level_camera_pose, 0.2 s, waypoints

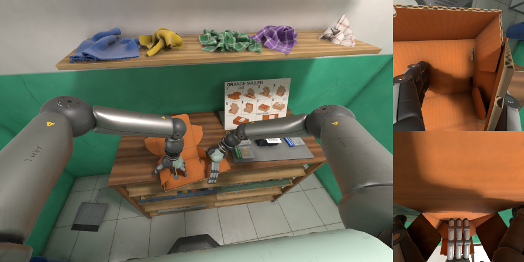R 27 706 379, -65 71 -26, 41 4 -91, 126, tips 0 -102 125, 23 103 128, 0 101 129, -23 102 129. L -129 674 329, -19 98 -4, -96 -19 -21, 123, tips 0 71 145, 23 -69 147, 0 -69 147, -23 -68 147. Base. Head -7 48. Camera 1507, 0 74 67, 100 0 0
R507676345435571474541504409126t500500500i500500500m500500500r500500500 L468669332481598496404481479123t500500500i500500500m500500500r500500500 B500500500 E500500

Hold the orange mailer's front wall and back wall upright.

R507676345435571475540504409126t500502502m500497502r500499500 L467671332476597495406476478122t500499501m500499500r500497499
